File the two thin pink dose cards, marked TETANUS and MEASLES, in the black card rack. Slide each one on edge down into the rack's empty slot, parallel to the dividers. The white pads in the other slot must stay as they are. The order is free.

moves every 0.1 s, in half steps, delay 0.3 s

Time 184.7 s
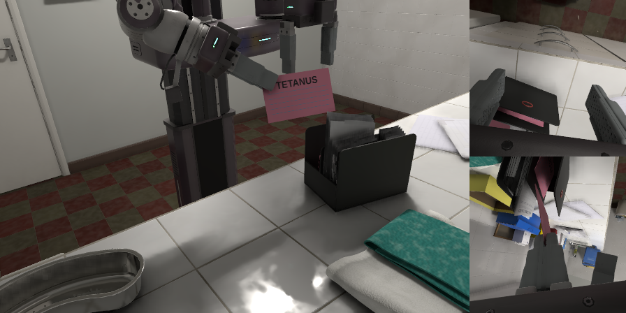C527 R522541393584554508472530591002e465451425 L537544428500600500584500555094e534442480

R553504495525502509500
R525500498512502503500
hold
R499498502500500500500
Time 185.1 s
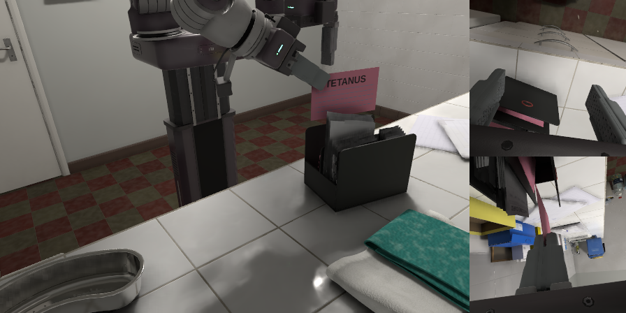C527 R539542390578558523471501596002e476457421 L538544427500600500584500555094e534441481

hold
hold
R500504500
R498510499501500498500
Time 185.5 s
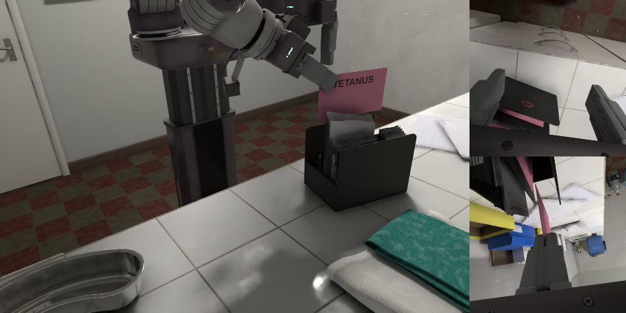C527 R539542390578558524471499596002e476457420 L537544428500600500584500555094e534441481

R496526500
R496544500503498499500
R497564501503498499500
R498576499
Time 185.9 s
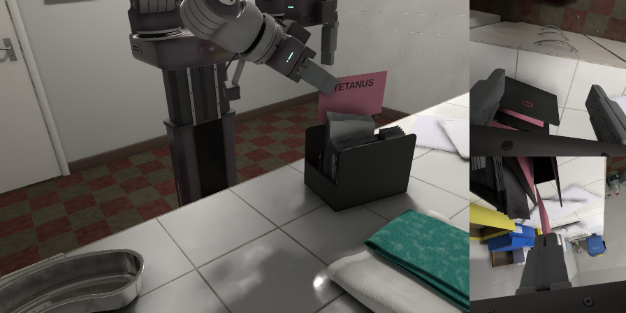C527 R539545389578557525471499596002e477460419 L537544428500600500584500555094e534441480

R499578502
R501574503
R501564503
R500556500
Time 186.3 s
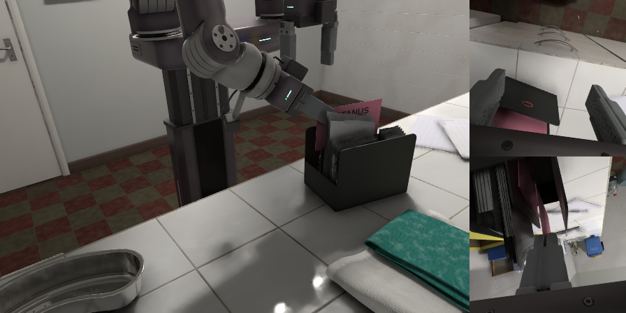C527 R539560389578556527470497595002e478471413 L537544428500600500584500555094e534441481

R501542498
R503530499
R503516499
R500508500
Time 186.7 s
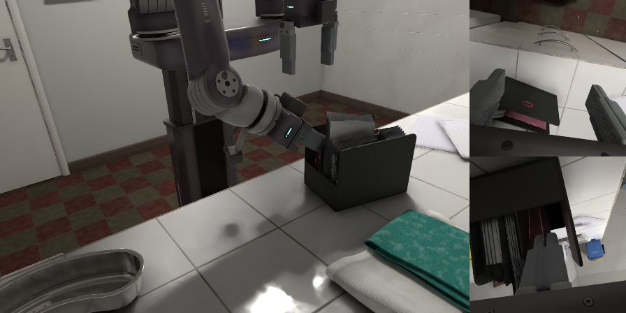C527 R539572389578556526470497595002e479482410 L537544428500600500584500555094e534441481

hold
R501500503
hold
hold
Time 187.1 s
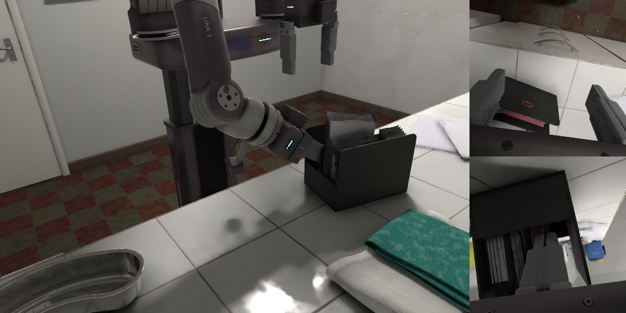C527 R539575388578556526470498595002e480484409 L537544428500600500584500555094e534441481

R501498503500500500510
R501498503500500500506
hold
R499498502
R496494500
